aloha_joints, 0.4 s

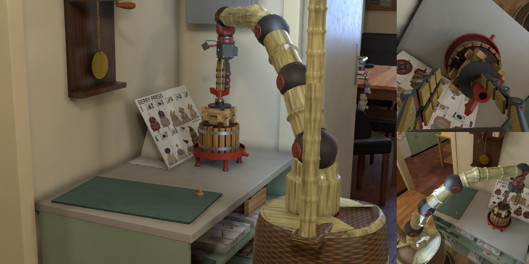R joints 40 36 5 51 0 87 97, 591 -472 307, 1 0 -100, -68 74 -1, 75. Torso joints 71. Base. Camera -570 1663 715, 50 -83 -24, -86 -52 0
[0.701, 0.626, 0.095, 0.890, 0.004, 1.519, 1.697, 0.57, 0.071, 0.000, 0.000, 0.000]

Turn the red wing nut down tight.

[0.615, 0.646, 0.088, 0.870, -0.002, 1.536, 1.485, 0.57, 0.071, 0.000, 0.000, 0.000]
